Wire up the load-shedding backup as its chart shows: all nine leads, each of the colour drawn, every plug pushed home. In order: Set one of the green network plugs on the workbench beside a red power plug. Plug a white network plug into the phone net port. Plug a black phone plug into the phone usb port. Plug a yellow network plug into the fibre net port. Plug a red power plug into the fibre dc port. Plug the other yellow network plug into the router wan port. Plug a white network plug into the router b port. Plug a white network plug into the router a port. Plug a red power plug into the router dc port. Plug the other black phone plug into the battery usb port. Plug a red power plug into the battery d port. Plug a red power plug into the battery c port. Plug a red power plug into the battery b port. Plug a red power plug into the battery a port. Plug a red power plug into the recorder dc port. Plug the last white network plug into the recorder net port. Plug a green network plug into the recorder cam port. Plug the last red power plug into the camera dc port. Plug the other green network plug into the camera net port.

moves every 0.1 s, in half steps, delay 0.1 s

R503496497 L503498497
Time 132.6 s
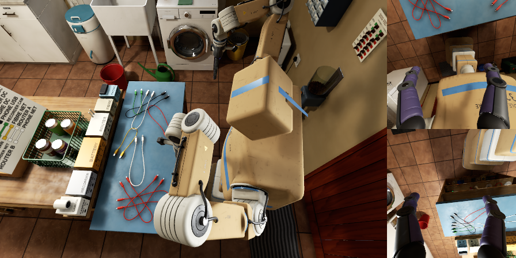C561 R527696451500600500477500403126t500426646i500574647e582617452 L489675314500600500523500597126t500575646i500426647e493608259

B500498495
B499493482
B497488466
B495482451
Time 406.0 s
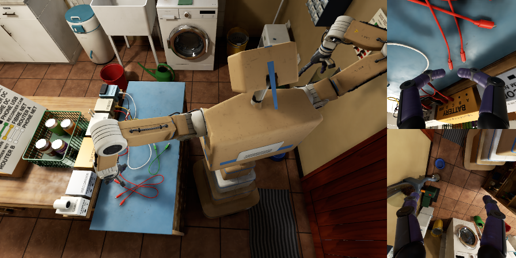C561 R649702439500600500403500476126t500426646i500574647e675625391 L394754324482597517431500427021t500519630i500481630e432635318

L503496530 B485504500
L503496530 B485505500
L502498531 B485505500
L502498531 B484504500
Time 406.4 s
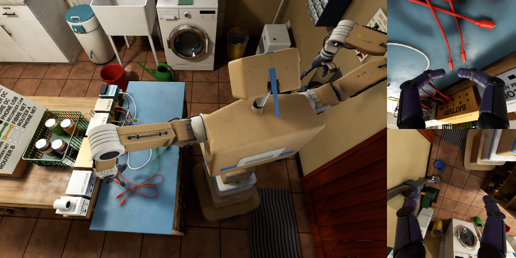C561 R649702433500600500403500476126t500426646i500574647e675625385 L394754324482597517431500427021t500519630i500481630e431635313

L504498532 B483504500
L505496531 B483505500
L504498532 B484505500
L504498532 B484505500
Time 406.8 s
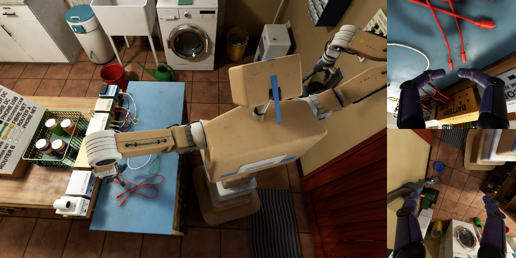C561 R649702425500600500403500476126t500426646i500574647e675625377 L395754324482597517431500427021t500519630i500481630e430634308

L504498535 B483505500
L502496534 B483505500
L505496531 B483505500
L505498534 B482505500
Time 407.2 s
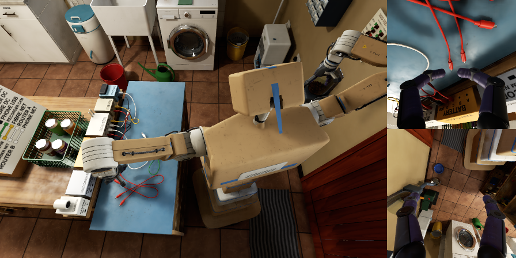C561 R648702418500600500403500476126t500426646i500574647e675625370 L394754324482597517431500427021t500519630i500481630e428634303

L502498534 B483505500
L502498534 B483505500
L504498535 B483505500
L504496535 B482506500
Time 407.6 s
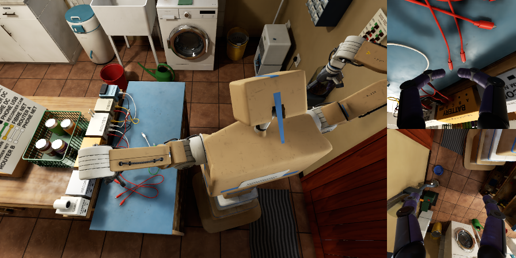C561 R648702410500600500403500476126t500426646i500574647e674625363 L394754324482597517431500427021t500519630i500481630e427635298

L504496532 B483505500
L504498532 B483505500
L505498534 B483505500
L504498532 B483505500
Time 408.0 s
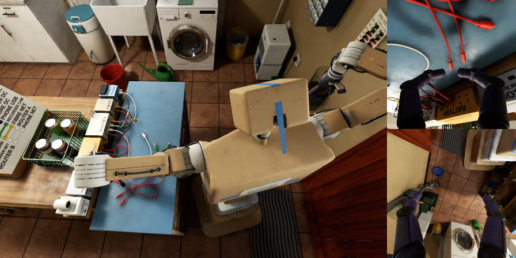C561 R647702403500600500403500476126t500426646i500574647e674625355 L394754324482597517431500427021t500519630i500481630e425636292

L504498532 B483505500
L504496532e491504519 B483505500
L502496531 B484505500
L502498531 B484505500
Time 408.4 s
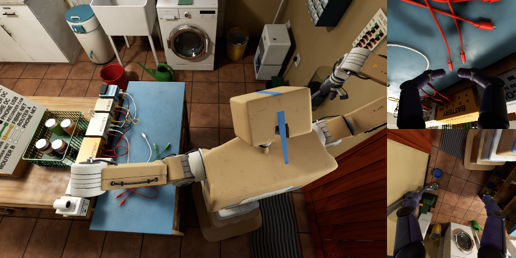C561 R647702395500600500403500476126t500426646i500574647e674625347 L395754323482597517431500427021t500519630i500481630e423637288

L503498530 B484504500
L503496530 B484504500
L505496531 B485505500
L503496530 B485505500
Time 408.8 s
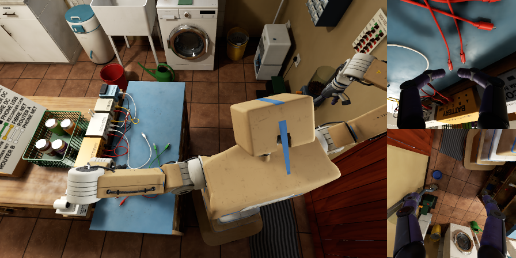C561 R647702388500600500403500476126t500426646i500574647e673624340 L395754323482597517431500427021t500519630i500481630e421639283

L502498531 B485504500
L503498527 B485504500
L505496528 B486504500
L503496527 B486504500
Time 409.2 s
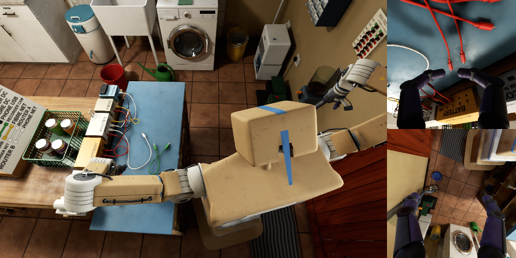C561 R646702381500600500403500476126t500426646i500574647e673624333 L395754323482597517431500427021t500519630i500481630e419642279

L503496527 B486504500
L503498524 B487504500
L503498524 B488504500
L503498524 B488504500
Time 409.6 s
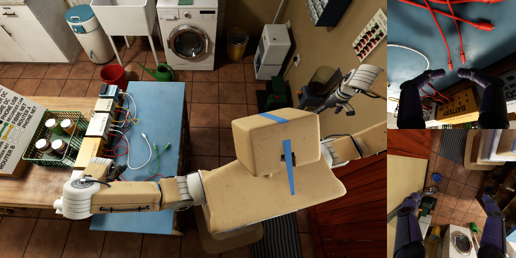C561 R646702375500600500403500476126t500426646i500574647e673624327 L395754323482597517431500427021t500519630i500481630e417644276

L503496521 B488504500
L503496521 B488503500
L503496521 B489503500
L504496520 B490503500
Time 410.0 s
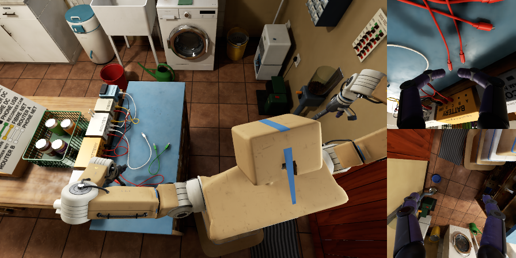C561 R646702370500600500403500476126t500426646i500574647e672624322 L395754323482597517431500427021t500519630i500481630e416646273

L503498518 B490503500
L503498518 B491503500
L502496515 B491502500
L502496515 B492502500
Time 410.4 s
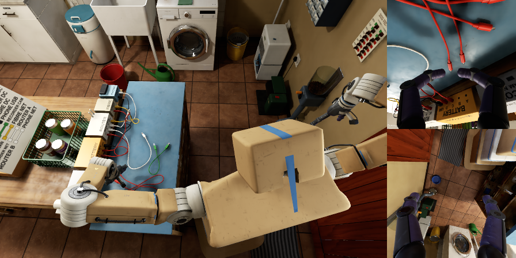C561 R645702365500600500403500476126t500426646i500574647e672625317 L395754323482597517431500427021t500519630i500481630e415648271

L502496513 B492502500
L502498513 B493502500
L502498510 B494502500
L502496510 B494502500
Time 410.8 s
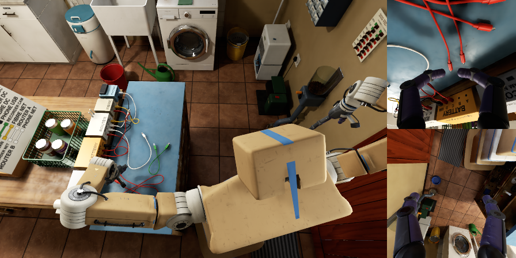C561 R646702362500600500403500476126t500426646i500574647e672625314 L395754323482597517431500427021t500519630i500481630e414649271

L501496508 B495502500
L502496507 B496501500
L502498507 B496501500
L503498505 B496501500
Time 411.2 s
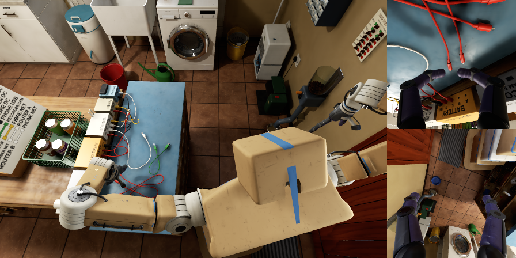C561 R645702360500600500403500476126t500426646i500574647e672625312 L395754323482597517431500427021t500519630i500481630e414649270

L502496501 B497501500
L502496501
B499500500
L502498501
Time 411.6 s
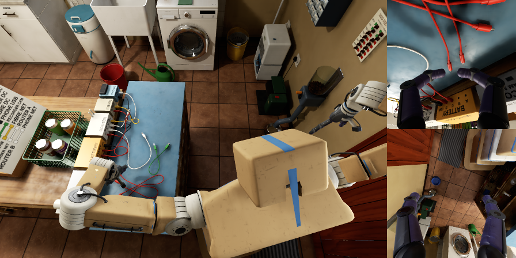C561 R645702358500600500403500476126t500426646i500574647e672625310 L395754322482597517431500427021t500519630i500481630e414649270

hold
L501496498
hold
hold
L496510505499496502500
